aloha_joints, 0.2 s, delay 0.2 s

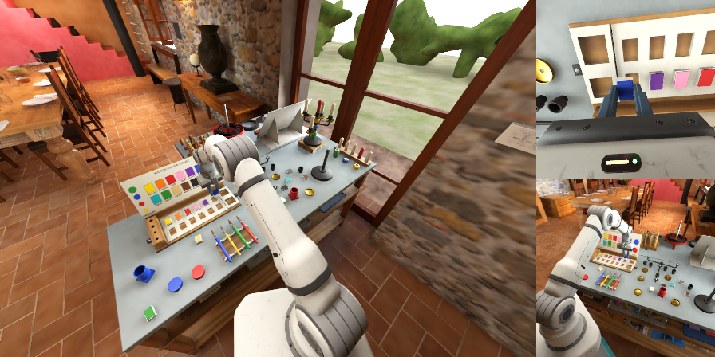R joints -28 54 71 -1 55 -1, 654 315 76, 0 -1 -100, -49 87 -1, 25. Torso joints 448. Base. Camera 6 138 745, 72 -11 -68, -15 -99 0
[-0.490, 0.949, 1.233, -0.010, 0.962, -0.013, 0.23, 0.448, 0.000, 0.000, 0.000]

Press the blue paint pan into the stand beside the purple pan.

[-0.510, 0.982, 1.198, -0.012, 0.964, 0.003, 0.00, 0.448, 0.000, 0.000, 0.000]
